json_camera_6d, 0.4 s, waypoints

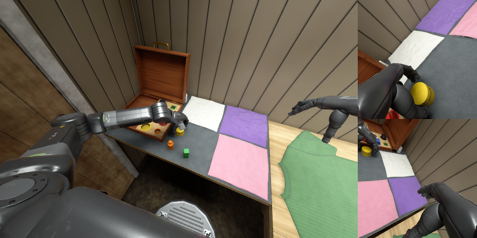R 426 19 416, 1 66 75, -29 -72 63, 96, tips 15 -12 123, 21 106 124, 4 106 125, -13 107 122, -28 104 102. L 7 52 706, 1 66 75, -66 57 -49, 68, tips 15 -5 124, 24 -88 125, 6 -88 126, -10 -40 66, -21 -39 60. Base. Head 18 48. Camera 1429, 0 -66 -75
{"right": {"position": [0.426, 0.019, 0.416], "rotation": [-0.958, 0.220, -0.185, -0.287, -0.720, 0.631], "gripper": 0.096, "thumb": [0.015, -0.012, 0.123], "index": [0.021, 0.106, 0.124], "middle": [0.004, 0.106, 0.125], "ring": [-0.013, 0.107, 0.122], "little": [-0.028, 0.104, 0.102]}, "left": {"position": [0.007, 0.052, 0.706], "rotation": [0.749, 0.492, -0.444, -0.663, 0.567, -0.489], "gripper": 0.068, "thumb": [0.015, -0.005, 0.124], "index": [0.024, -0.088, 0.125], "middle": [0.006, -0.088, 0.126], "ring": [-0.010, -0.040, 0.066], "little": [-0.021, -0.039, 0.060]}, "base": [0.000, 0.000, 0.000], "head": [0.316, 0.839]}

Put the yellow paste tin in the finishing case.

{"right": {"position": [0.426, 0.019, 0.416], "rotation": [-0.958, 0.219, -0.186, -0.287, -0.720, 0.632], "gripper": 0.096, "thumb": [0.015, -0.012, 0.123], "index": [0.021, 0.106, 0.124], "middle": [0.004, 0.106, 0.125], "ring": [-0.013, 0.107, 0.122], "little": [-0.028, 0.104, 0.102]}, "left": {"position": [0.007, 0.052, 0.707], "rotation": [0.749, 0.493, -0.443, -0.663, 0.568, -0.488], "gripper": 0.059, "thumb": [0.015, -0.012, 0.124], "index": [0.024, -0.083, 0.125], "middle": [0.006, -0.083, 0.126], "ring": [-0.010, -0.040, 0.066], "little": [-0.021, -0.039, 0.059]}, "base": [0.000, 0.000, 0.000], "head": [0.316, 0.839]}
